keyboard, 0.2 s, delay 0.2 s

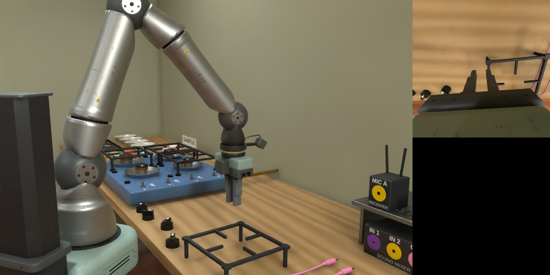R 69 344 1005, 0 100 1, 53 0 -85, 22. Base. Camera 1307, 0 17 99, 100 1 0

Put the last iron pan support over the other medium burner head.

> d12 f14 s36
